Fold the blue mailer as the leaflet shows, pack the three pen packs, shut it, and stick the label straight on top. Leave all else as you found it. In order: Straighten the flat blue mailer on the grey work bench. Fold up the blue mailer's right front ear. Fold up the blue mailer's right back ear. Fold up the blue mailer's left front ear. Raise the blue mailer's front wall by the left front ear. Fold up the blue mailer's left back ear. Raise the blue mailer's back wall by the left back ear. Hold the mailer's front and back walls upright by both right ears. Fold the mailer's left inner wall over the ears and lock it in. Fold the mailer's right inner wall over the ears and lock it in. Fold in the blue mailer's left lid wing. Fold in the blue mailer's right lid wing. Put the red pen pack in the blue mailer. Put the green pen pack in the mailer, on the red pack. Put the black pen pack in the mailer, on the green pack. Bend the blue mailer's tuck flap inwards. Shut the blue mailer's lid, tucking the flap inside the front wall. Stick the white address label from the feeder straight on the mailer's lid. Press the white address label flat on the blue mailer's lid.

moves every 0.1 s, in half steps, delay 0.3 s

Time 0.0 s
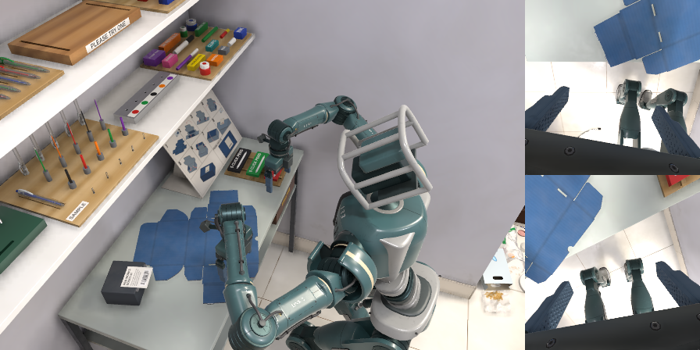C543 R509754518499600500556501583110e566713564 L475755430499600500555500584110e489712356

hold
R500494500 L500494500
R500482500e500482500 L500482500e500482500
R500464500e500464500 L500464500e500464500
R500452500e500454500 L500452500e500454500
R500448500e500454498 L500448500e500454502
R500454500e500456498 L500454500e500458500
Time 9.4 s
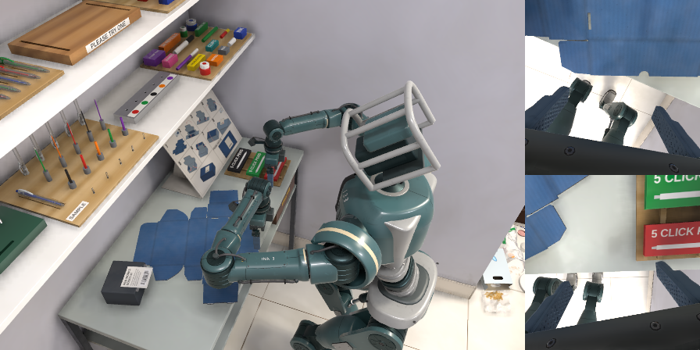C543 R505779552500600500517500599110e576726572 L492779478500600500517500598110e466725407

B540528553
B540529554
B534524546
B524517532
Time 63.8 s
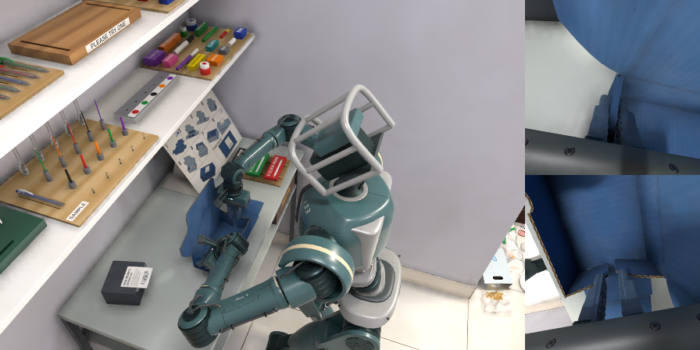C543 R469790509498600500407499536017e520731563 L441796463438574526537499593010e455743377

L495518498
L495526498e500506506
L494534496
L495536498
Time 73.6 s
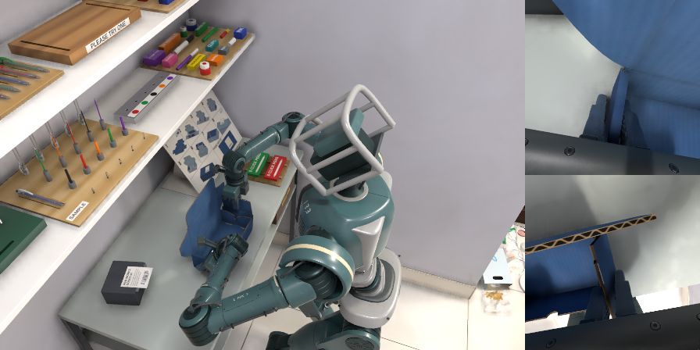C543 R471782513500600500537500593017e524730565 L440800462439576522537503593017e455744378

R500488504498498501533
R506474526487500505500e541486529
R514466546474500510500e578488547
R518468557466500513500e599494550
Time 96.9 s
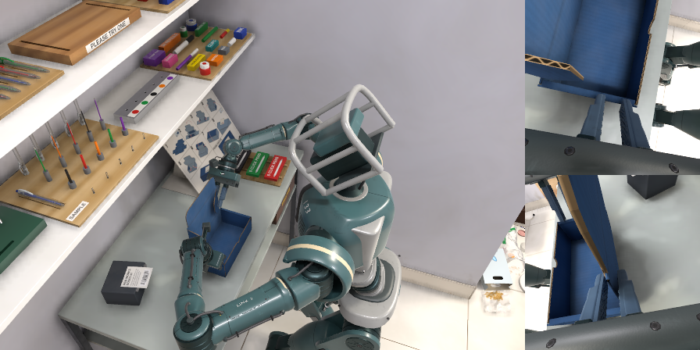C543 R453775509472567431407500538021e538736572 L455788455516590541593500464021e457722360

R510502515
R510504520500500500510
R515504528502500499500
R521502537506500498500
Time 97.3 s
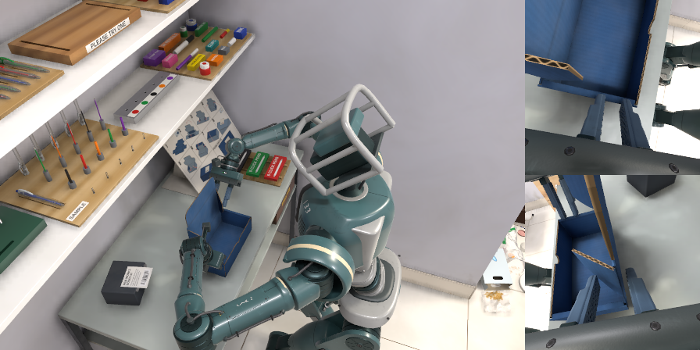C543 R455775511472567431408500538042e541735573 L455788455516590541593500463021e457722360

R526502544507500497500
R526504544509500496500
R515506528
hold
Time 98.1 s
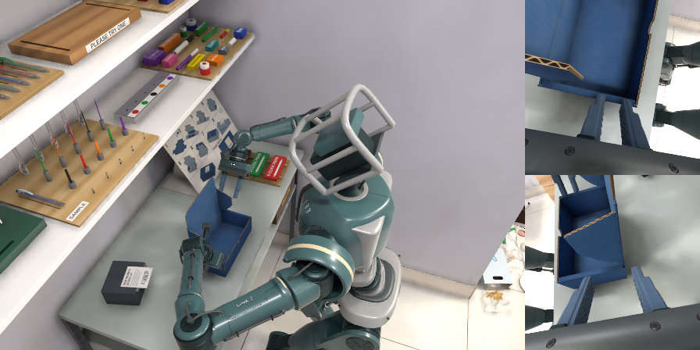C543 R462776522473571435408500538050e548733576 L455788455516590541593500463021e457722360

R533504534513500495500
R563506563524500491500
R576508580532500488500e560464515
R575510582533500485500e558466512
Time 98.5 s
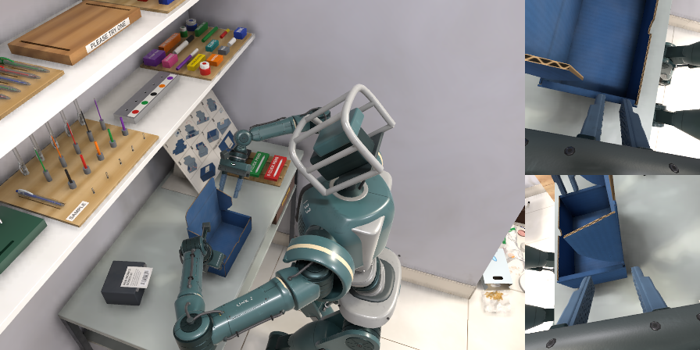C543 R465776525474575439408500538062e551731577 L455788455516590541593500463021e457722360

R568510581535500484500e550476506
R564512580535500484500e545480504
R560514577535498484500
R558514578537498484500
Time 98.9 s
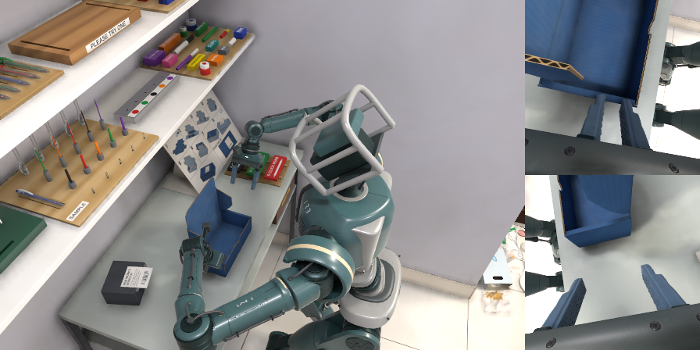C543 R480778540481588456408500539074e564725579 L455788455516590541593500463021e457722360

R557514579537500485500
R558514583535500486500
R555518590527496487500
R549522599520494490500
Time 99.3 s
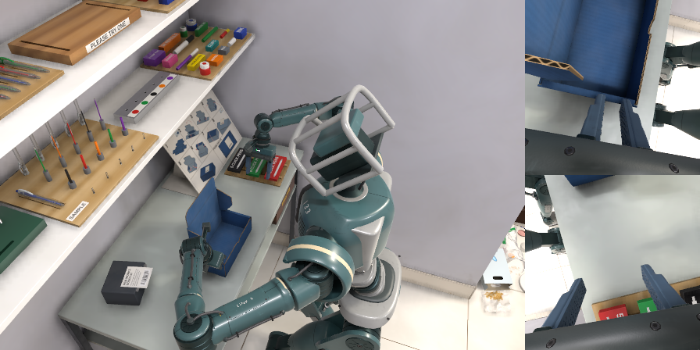C543 R495781559493598484408499538074e572722580 L455788455516590541593500463021e457722360

R540524602513492495500
R530522593506490498500
R517514560
hold
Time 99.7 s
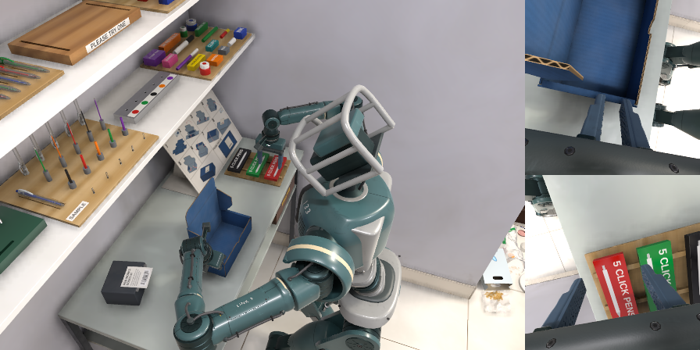C543 R506784576499600499407500536074e580721579 L455788455516590541593500463021e457722360

R498502501
hold
hold
hold
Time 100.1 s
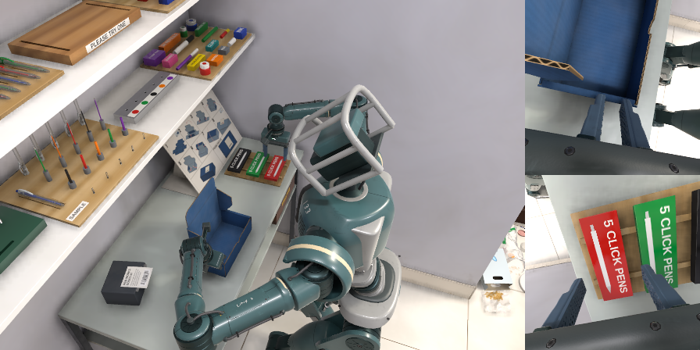C543 R509786587500600500405500532074e582721578 L455788455516590541593500463021e457722360

R503538497
R509572495
R507566495
R501538497
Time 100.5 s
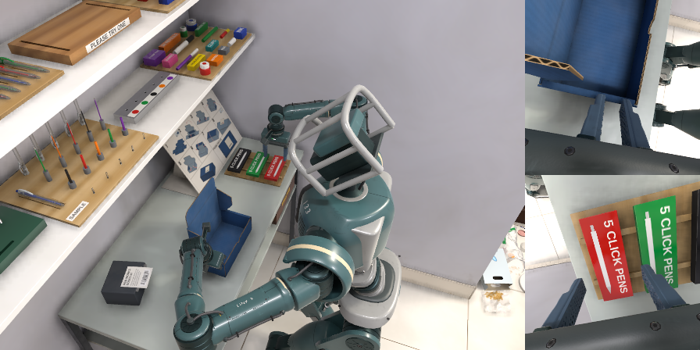C543 R510791586500600500405500532074e582722578 L455788455516590541593500463021e457722360

R497522499
R498520501
R498514501
hold
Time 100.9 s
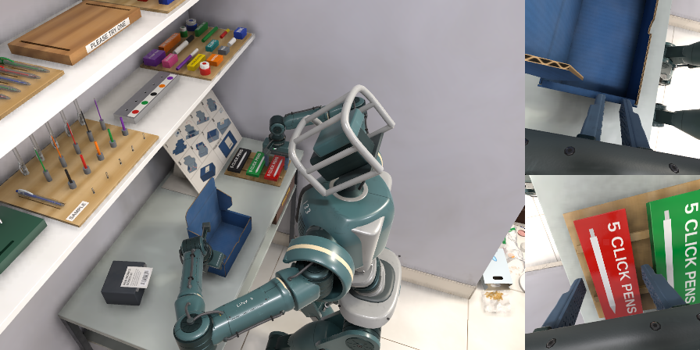C543 R511799585500600500405500532074e581723578 L455788455516590541593500463021e457722360

hold
R498500501500500500477
hold
hold
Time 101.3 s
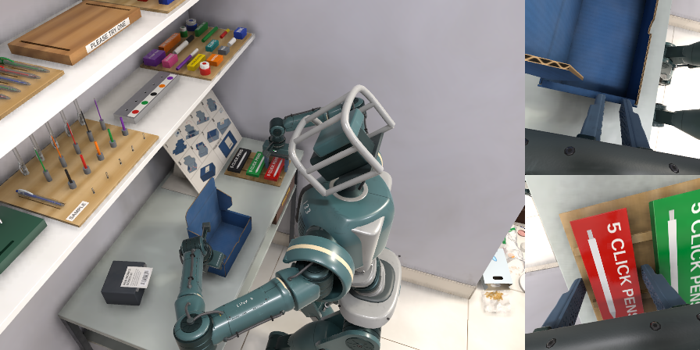C543 R511801586500600500405500532074e580724579 L455788455516590541593500463021e457722360

hold
hold
hold
hold
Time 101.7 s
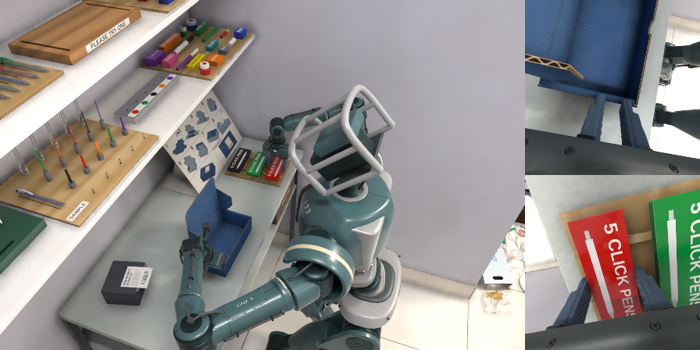C543 R510801586500600500405500532055e581724578 L455788455516590541593500463021e457722360

hold
R498458501
R498422501
R498438501
R498480501
hold
R498502501
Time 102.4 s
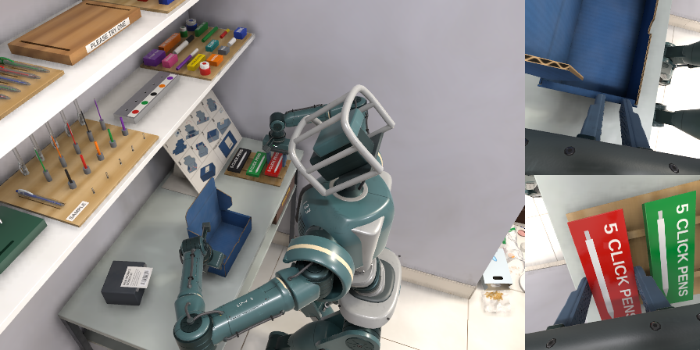C543 R511790585500600500405500532055e583722578 L455788455516590541593500463021e457722360

R497498493
R485486463500504500500
R472472429500508500500e479494506
R467468410499506498500
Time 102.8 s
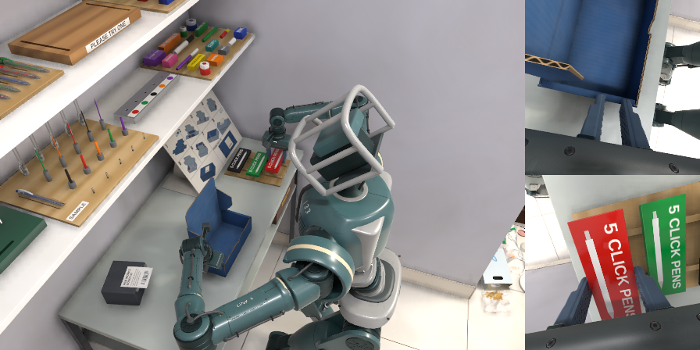C543 R510789585500600500405500532055e583722578 L455788455516590541593500463021e457722360

R467472404499506498500
R467484404
R464490402498502501500
R464496402
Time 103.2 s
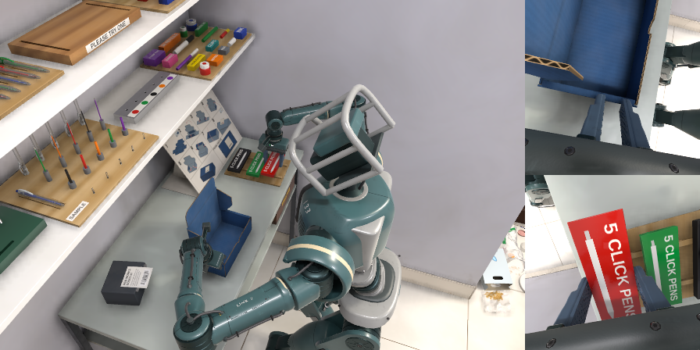C543 R505783570500600500407500536055e577721579 L455788455516590541593500463021e457722360

R466500402
R465500400e421508494
R465498400e411506487
R464498402e409508482
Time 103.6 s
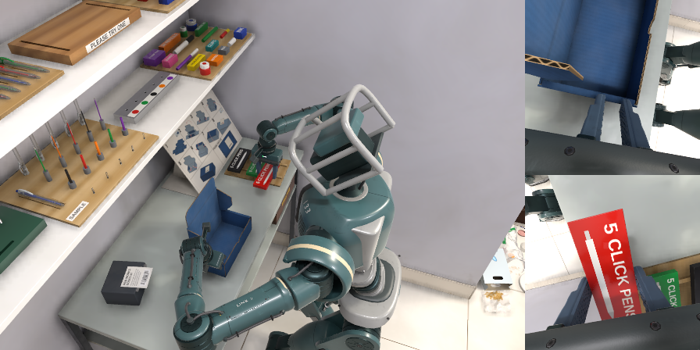C543 R498781549500600500407500538055e563724580 L455788455516590541593500463021e457722360

R464500402
R464500402
R462502403
R460502404
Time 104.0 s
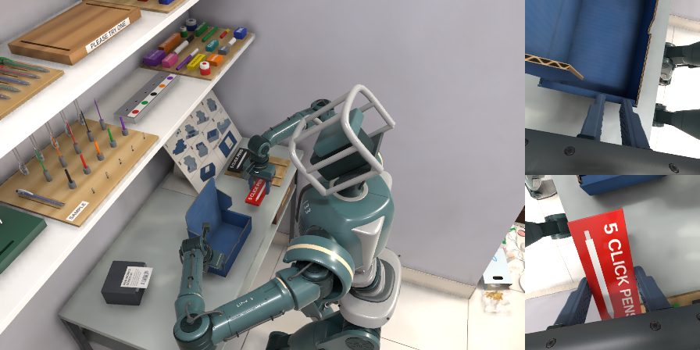C543 R489781525500600500407500538055e543726576 L455788455516590541593500463021e457722360

R458504405
R459504406e416504438
R455504408e420502432
R440506418e427504428
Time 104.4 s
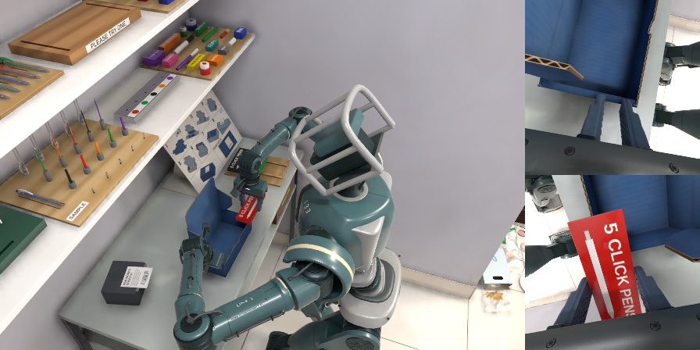C543 R482781507500600500407500538055e523729565 L455788455516590541593500463021e457722360

R428514436e439504432
R425532463e460514447
R435552487e476524460
R459578499e494536479
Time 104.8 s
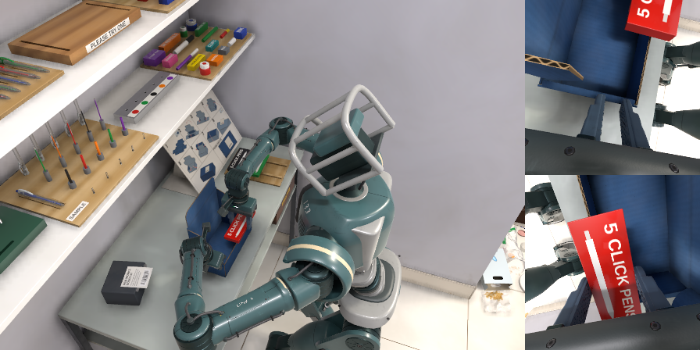C543 R471782488500600501407500538055e507729550 L455788455516590541593500463021e457722360

R484590502e505544490
R497570503e507534495
R497536503
R499520503
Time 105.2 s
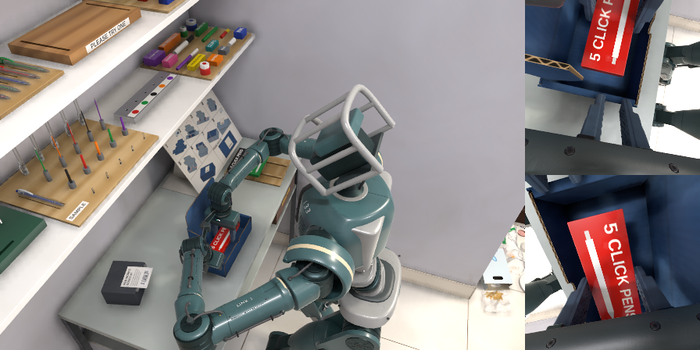C543 R460795485500600500407500538055e504736543 L455788455516590541593500463021e457722360

R499516503
R499510503
R498504501
hold
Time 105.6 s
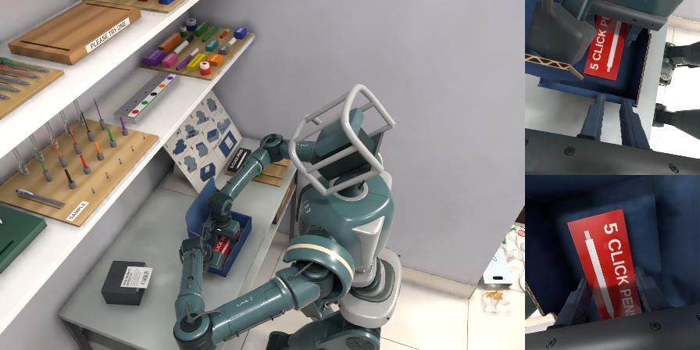C543 R460803485500600500407500538055e505739543 L455788455516590541593500463021e457722360

hold
R498502501499500498510
R498502501499500498508
hold
hold
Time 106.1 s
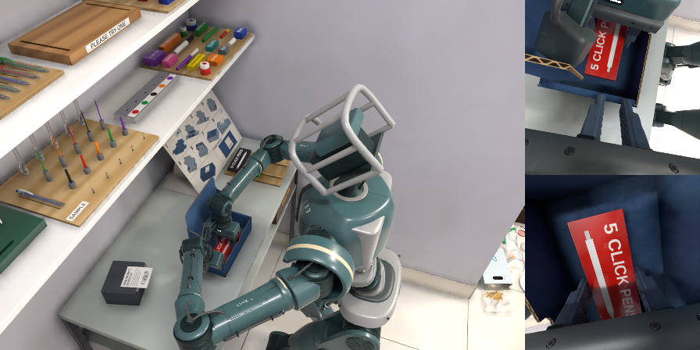C543 R460804485500600500407500538055e505739543 L455788455516590541593500463021e457722360

R498478501
R498434501
R508408503
R526410505
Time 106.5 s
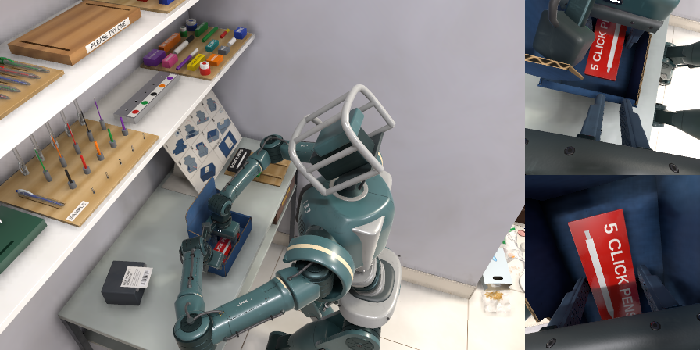C543 R460803485500600500407500538065e505739543 L455788455516590541593500463021e457722360

R548434513500500500511e519464538
R572462530
R576486552
R562494577
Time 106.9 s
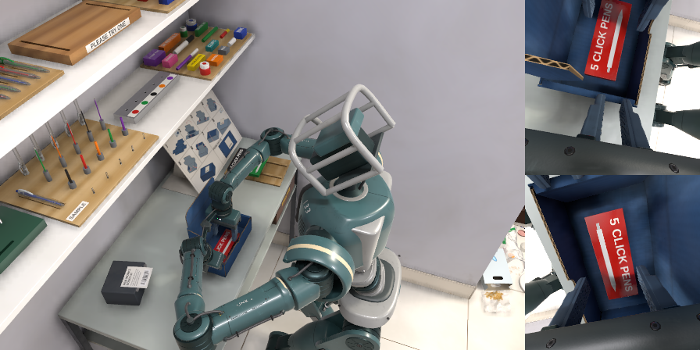C543 R464785486500600500407500538063e506730548 L455788455516590541593500463021e457722360

R548498595
R541500600
R537502601
R531502602
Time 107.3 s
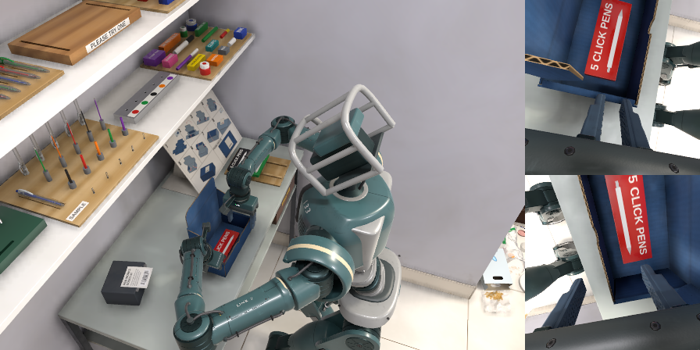C543 R480781501499600500407499538074e521728563 L455788455516590541593500463021e457722360

R521502603
R514502606e581484531
R508504609e573484523
R504504608e564490516
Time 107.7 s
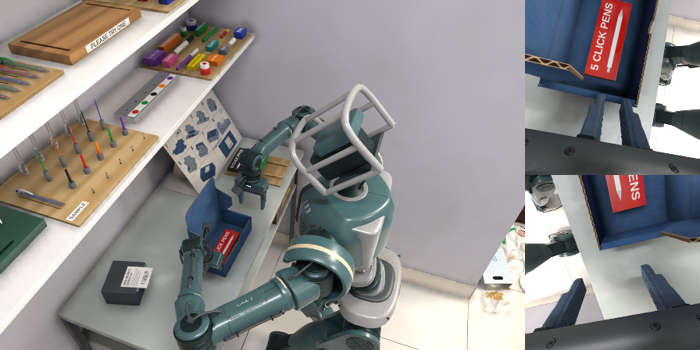C543 R487781520499600500407500538074e541727575 L455788455516590541593500463021e457722360

R503504606e556488512
R503504606502500499500
R502504609
R500504610
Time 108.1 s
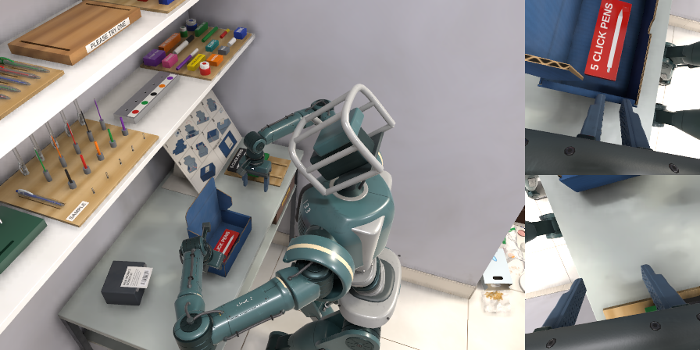C543 R489782546500600499407500538074e555724579 L455788455516590541593500463021e457722360

R501508607
R501512607500498500500
R503518606
R502522604502496499500
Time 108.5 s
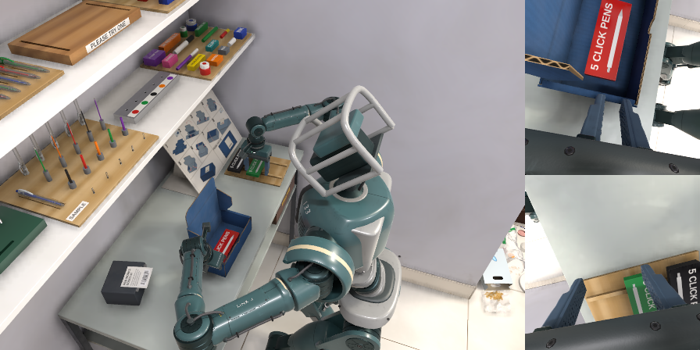C543 R490782569500600499407500538074e563723580 L455788455516590541593500463021e457723360

R502520581
R498512539
hold
hold
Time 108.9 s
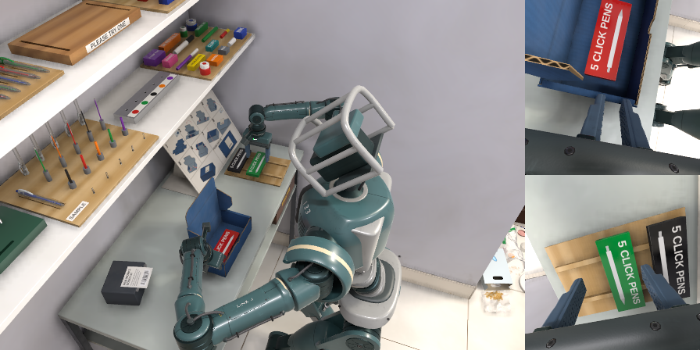C543 R491785589500600499407500536074e563724580 L455788455516590541593500463021e457723360

hold
hold
R497540503500496500500
R498572507500492500500e489512498
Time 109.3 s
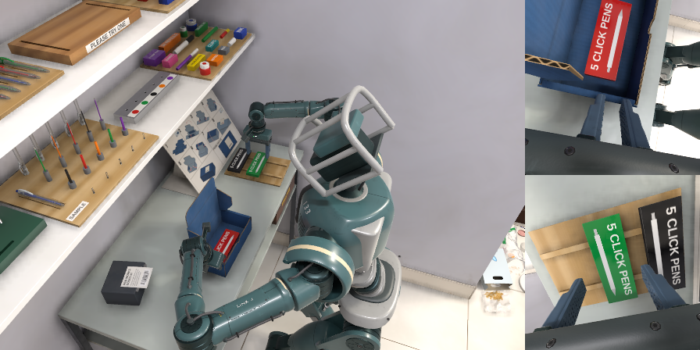C543 R491786591500600500406500535074e563724580 L455788455516590541593500463021e457723360

R500566504
R498536501
R498526501
R498520501
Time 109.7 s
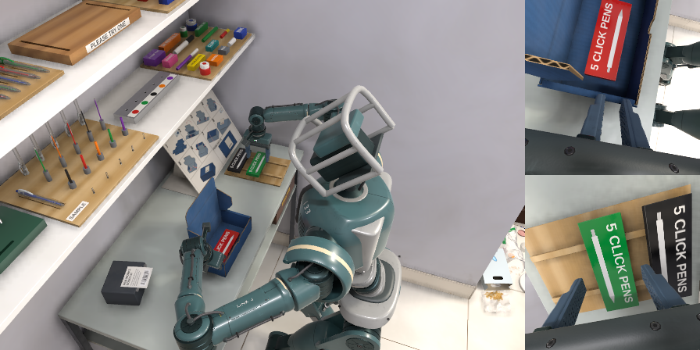C543 R491795592500600500405500532074e562726579 L455788455516590541593500463021e457722360

R498514501
hold
hold
R498500501500500500477
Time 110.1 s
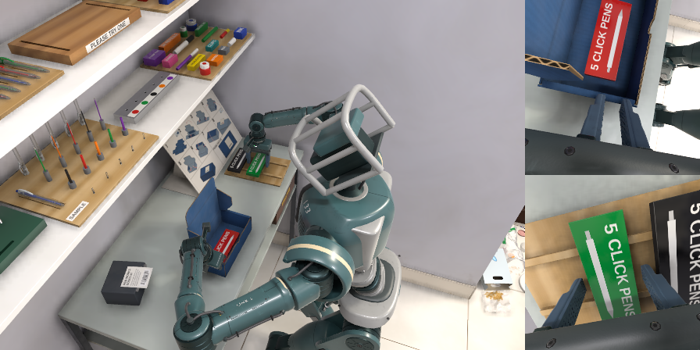C543 R491800592500600500405500532074e561728579 L455788455516590541593500463021e457722360

hold
hold
hold
hold
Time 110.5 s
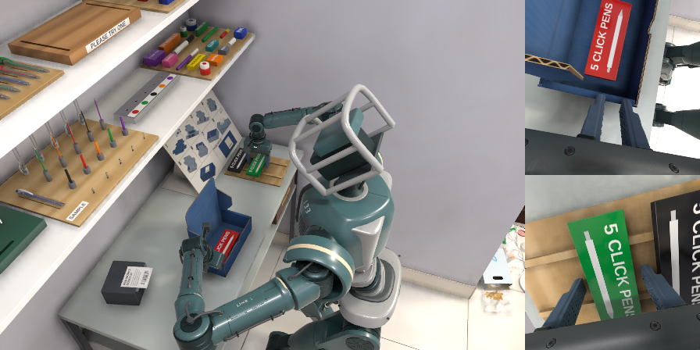C543 R491801592500600500405500532065e561728579 L455788455516590541593500463021e457722360

hold
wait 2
R498458501
R498422501
R500438500
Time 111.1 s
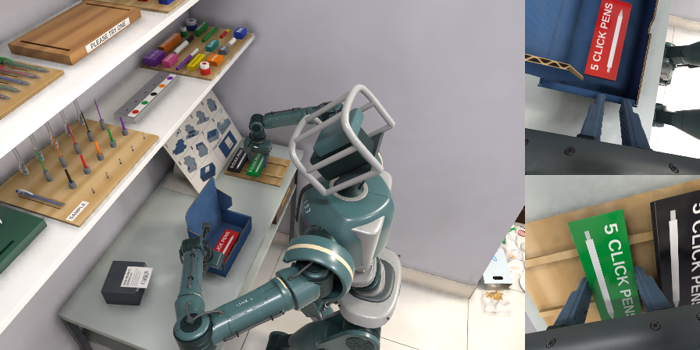C543 R491800592500600500405500532055e561728579 L455788455516590541593500463021e457722360

hold
hold
hold
R496486461500504500500
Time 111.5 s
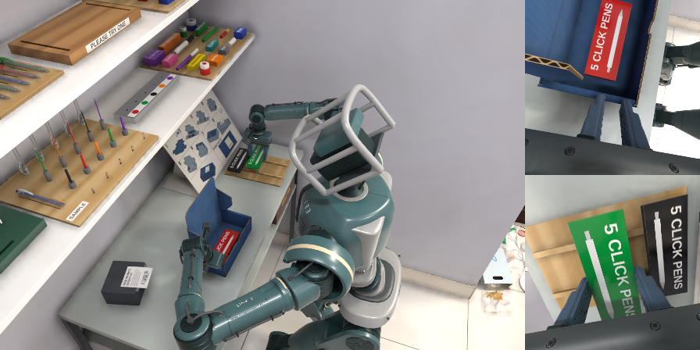C543 R491789592500600500405500532055e563725579 L455788455516590541593500463021e457722360

R495470420500506500500
R495466403500506500500
R496474403499506498500
R495482399497506499500e485494499
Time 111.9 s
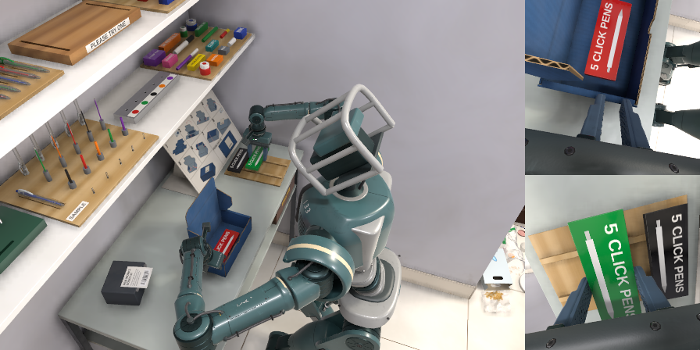C543 R490786584499600500406499534055e564724580 L455788455516590541593500463021e457722360

R494490397e476494499
R494496397
R494498397
R494498397
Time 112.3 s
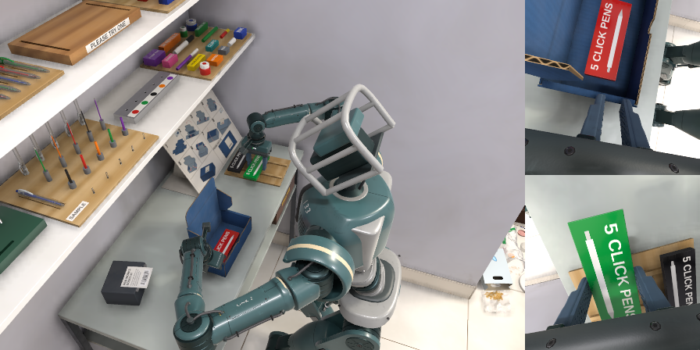C543 R490782562500600500407500538055e561723579 L455788455516590541593500463021e457722360

R494500397
R494500397
R492500398
R488500397e427506477
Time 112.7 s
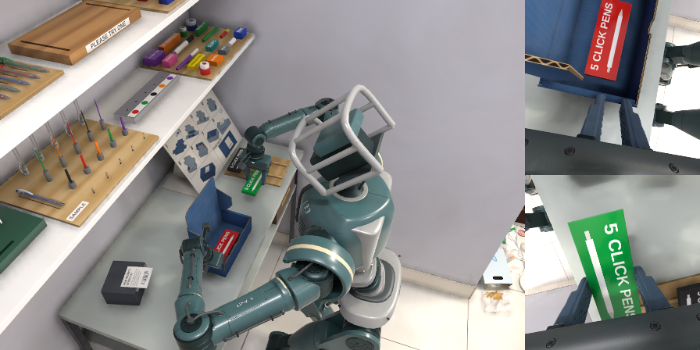C543 R489781540500600500407500538055e552725578 L455788455516590541593500463021e457722360

R480500400e416506466
R472500401e414506461
R465504404
R461504406
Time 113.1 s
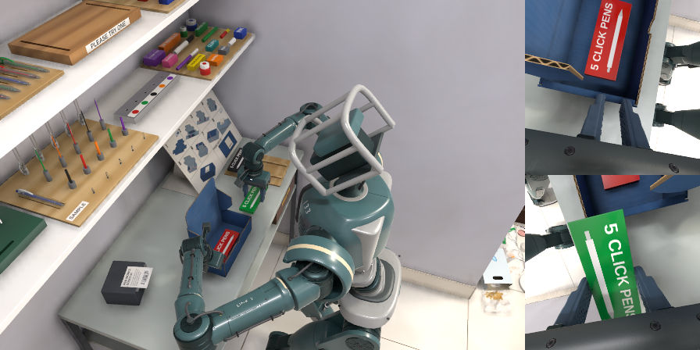C543 R486781518500600500407500538055e536727573 L455788455516590541593500463021e457722360

R459504406
R452504411
R441508420
R427520445
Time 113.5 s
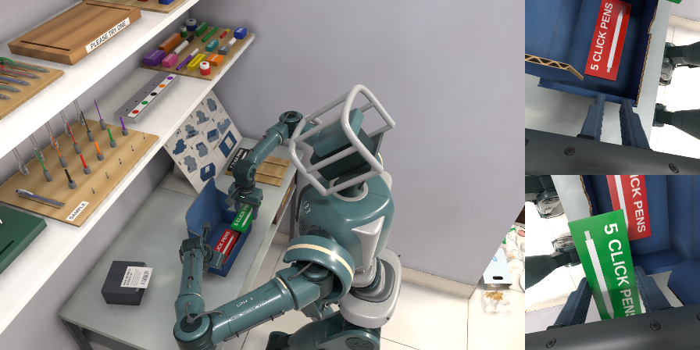C543 R477782495500600500407500538055e517729560 L455788455516590541593500463021e457722360

R420534471
R444562489
R474584499e499534486
R493566505e506526498
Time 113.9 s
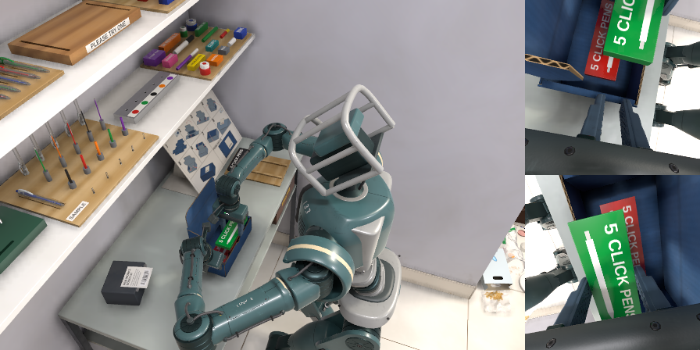C543 R463785485500600500407500538055e505731546 L455788455516590541593500463021e457722360

R497536503e504514500
R499520503
R498516501
R498510501
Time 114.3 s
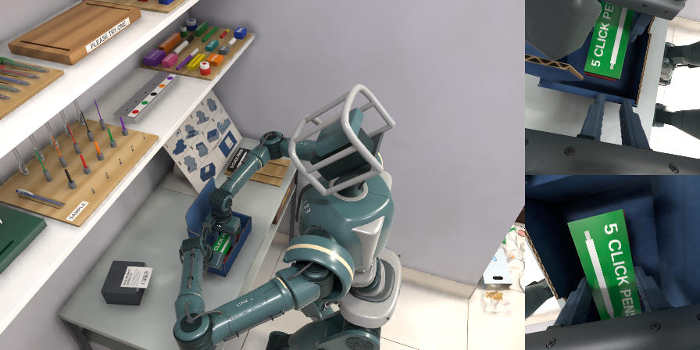C543 R460798485500600500407500538055e504737544 L455788455516590541593500463021e457722360

hold
hold
hold
R498502501500500500510
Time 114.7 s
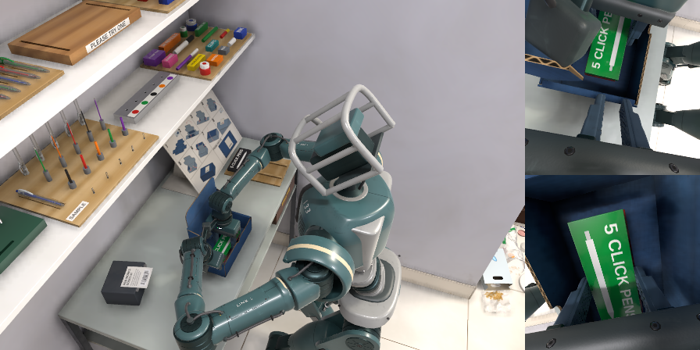C543 R460800485500600500407500538055e505738544 L455788455516590541593500463021e457722360

R498502501500500500508
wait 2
R499476503
R499434503
R514416503
